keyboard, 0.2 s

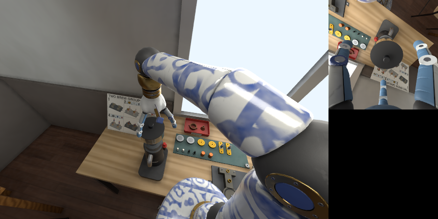R -40 393 314, 0 100 1, -98 0 22, 142, tips 0 -82 147, 71 41 147, -71 41 146. Base. Camera 845, 0 72 70, 100 0 0

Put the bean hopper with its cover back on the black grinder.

> d20 r13 s28
